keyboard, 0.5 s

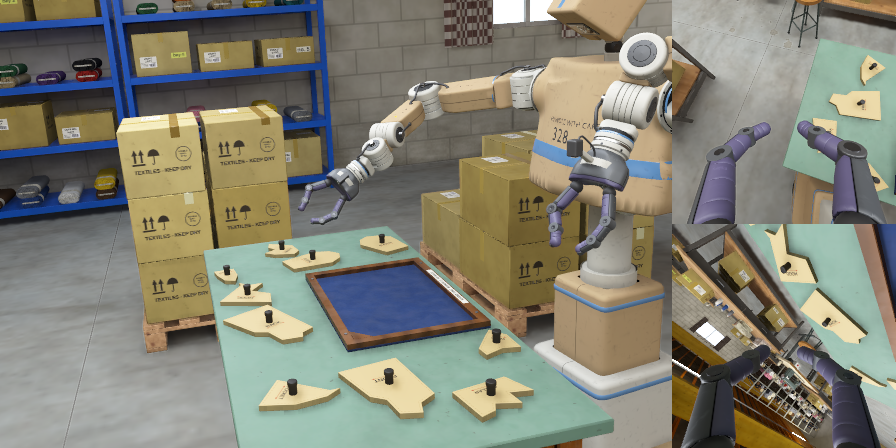R -98 455 1689, -78 53 -33, 62 61 -49, 31, tips 0 -24 146, 0 23 147. L 337 344 1009, -48 82 -31, -55 0 84, 31, tips 0 24 146, 0 -23 147. Base. Camera 1508, -2 28 96, 100 7 0

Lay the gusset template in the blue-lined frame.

R> a31 r3 s4 i49 q28 j8 L> s1
